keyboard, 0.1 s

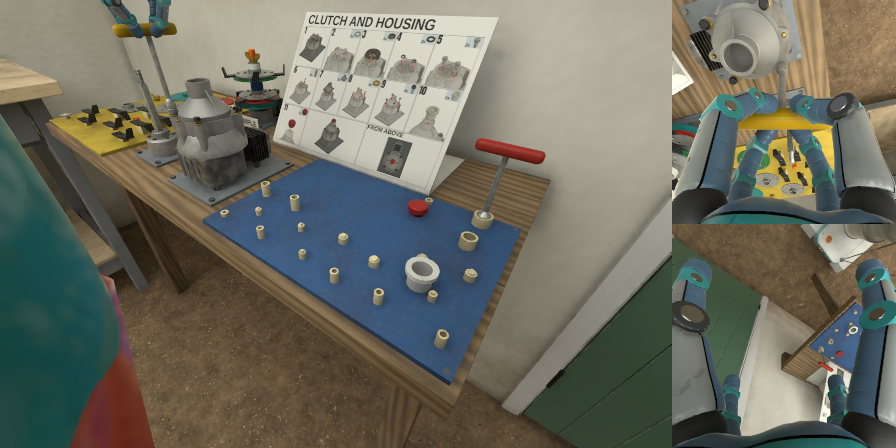R 394 -212 -61, 0 100 0, -68 0 73, 126, tips 0 -73 123, 72 0 123, 0 72 123, -72 0 123. L -284 35 523, -1 100 1, -15 1 -99, 18, tips 0 15 122, 16 0 122, 0 -16 122, -16 0 122. Base. Head 47 37. Camera 1089, 0 61 79, 100 0 0

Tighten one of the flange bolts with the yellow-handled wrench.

L> d1 r2 q7 x15
